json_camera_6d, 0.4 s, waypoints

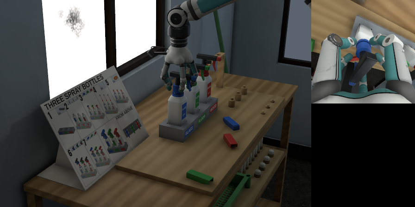R 81 -67 1826, 0 92 40, 86 -21 47, 57, tips 0 -37 147, 35 -12 147, 22 29 147, -21 29 147, -35 -11 146. Base. Camera 882, 1 -92 -40
{"arm": {"position": [0.081, -0.067, 1.826], "rotation": [-0.512, -0.339, 0.789, 0.859, -0.208, 0.468], "gripper": 0.057, "thumb": [0.000, -0.037, 0.147], "index": [0.035, -0.012, 0.147], "middle": [0.022, 0.029, 0.147], "ring": [-0.021, 0.029, 0.147], "little": [-0.035, -0.011, 0.146]}, "base": [0.000, 0.000, 0.000]}

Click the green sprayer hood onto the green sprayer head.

{"arm": {"position": [0.076, -0.123, 1.805], "rotation": [-0.506, -0.343, 0.791, 0.862, -0.200, 0.465], "gripper": 0.059, "thumb": [0.000, -0.039, 0.147], "index": [0.036, -0.012, 0.147], "middle": [0.023, 0.031, 0.147], "ring": [-0.022, 0.031, 0.147], "little": [-0.037, -0.012, 0.146]}, "base": [0.000, 0.000, 0.000]}
